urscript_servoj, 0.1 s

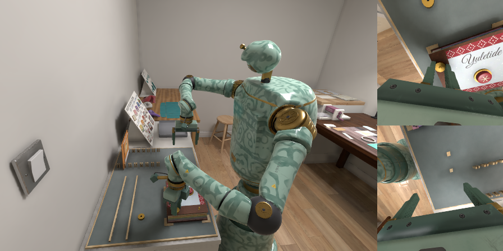R joints 99 35 -101 121 115 -96 26, 387 -113 953, 1 0 -100, 100 -1 1, 110. L joints 54 45 -57 105 103 -120 59, 456 243 868, -1 0 -100, -53 -85 0, 23. Torso joints 328. Base. Camera 504 763 1462, -13 -90 -42, -99 13 5
servoj([1.7301, 0.6042, -1.7638, 2.1119, 2.0055, -1.6821, 0.4570]) # right
rq_move(0) # right
servoj([0.9453, 0.7813, -0.9939, 1.8306, 1.7920, -2.0945, 1.0227]) # left
rq_move(201) # left
set_torso([0.328])
set_base([0.000, 0.000, 0.0000])

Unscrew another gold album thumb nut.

servoj([0.9817, 0.7991, -1.0459, 1.8355, 1.7850, -2.0472, 1.5149]) # left
rq_move(255) # left
set_base([0.000, 0.000, 0.0001])
